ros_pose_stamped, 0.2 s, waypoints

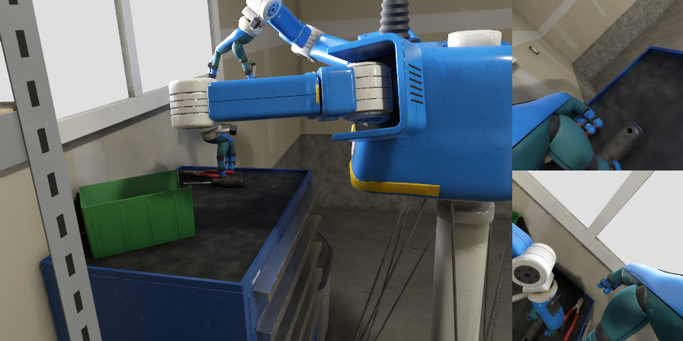R 497 -112 319, 0 0 -100, 100 0 0, 96, tips 15 -12 123, 21 106 124, 4 106 125. L 527 -86 56, 0 0 -100, -7 100 0, 55, tips 15 -12 124, 21 -82 126, 4 -82 126. Camera -3 1090 461, 33 -89 -31, -94 -33 -7
right_pose: {position: {x: 0.4971, y: -0.1121, z: 0.3189}, orientation: {x: -0.707, y: -0.707, z: 0.001, w: 0.000}}
right_gripper: {position: 0.0960}
right_thumb: {thumb_x: 0.0150, thumb_y: -0.0120, thumb_z: 0.1231}
right_index: {index_x: 0.0212, index_y: 0.1056, index_z: 0.1243}
right_middle: {middle_x: 0.0040, middle_y: 0.1063, middle_z: 0.1253}
left_pose: {position: {x: 0.5267, y: -0.0861, z: 0.0559}, orientation: {x: 0.034, y: -0.999, z: -0.001, w: 0.001}}
left_gripper: {position: 0.0554}
left_thumb: {thumb_x: 0.0153, thumb_y: -0.0116, thumb_z: 0.1243}
left_index: {index_x: 0.0214, index_y: -0.0817, index_z: 0.1257}
left_middle: {middle_x: 0.0036, middle_y: -0.0822, middle_z: 0.1258}

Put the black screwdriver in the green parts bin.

right_pose: {position: {x: 0.4977, y: -0.1123, z: 0.3186}, orientation: {x: -0.707, y: -0.707, z: 0.001, w: 0.000}}
left_pose: {position: {x: 0.5267, y: -0.0849, z: 0.0244}, orientation: {x: 0.032, y: -0.999, z: 0.000, w: 0.001}}
left_gripper: {position: 0.0555}
left_thumb: {thumb_x: 0.0153, thumb_y: -0.0114, thumb_z: 0.1243}
left_index: {index_x: 0.0213, index_y: -0.0819, index_z: 0.1257}
left_middle: {middle_x: 0.0036, middle_y: -0.0823, middle_z: 0.1258}
